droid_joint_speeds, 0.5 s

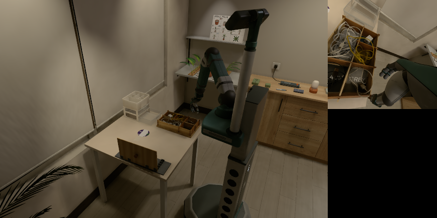R joints 39 47 117 -2 -13, 413 -281 143, -31 8 -95, 83 -46 -32, 55, tips 15 13 124, 24 82 125, 6 86 125. Torso joints 757. Base. Camera -329 1239 1151, 50 -70 -51, -82 -58 0

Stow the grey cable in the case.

[0.05, -0.01, 0.26, -0.42, -0.18, 0.58, 0.000, 0.007, 0.000, 0.000, -0.016, 0.000, 0.000, -0.016, 0.000, 0.000, 0.000, 0.000, 0.000]
